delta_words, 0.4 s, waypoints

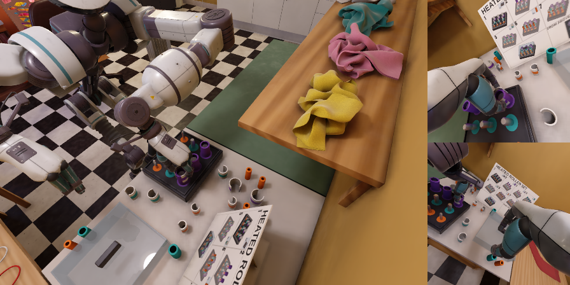R -396 479 254, 0 100 -1, 87 -1 -50, 29, tips 21 24 153, 22 91 155, 9 55 92. L -137 605 362, 0 100 2, -94 0 35, 23, tips 22 -28 153, 22 -88 154, 9 -55 79. Base. Camera 722, -3 78 62, 100 3 0

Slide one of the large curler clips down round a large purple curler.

R right 0 tipaway 0 open 1t500499500i500500500m500500500 L down 26 tipaway 0 close 15t501489498i502511498m500500500 B500500500
